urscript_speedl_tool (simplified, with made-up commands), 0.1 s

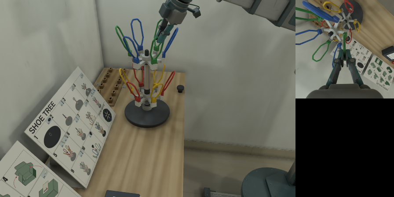R 44 312 809, -38 90 22, 38 36 -85, 5. Base. Camera 749, 0 59 81, 100 1 0

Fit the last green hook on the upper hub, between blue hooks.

speedl(in_tool([-0.002, -0.002, 0.003, 0.00, 0.00, 0.00]), a=5)
rq_move(194)
set_base([0.000, 0.000, 0.00])
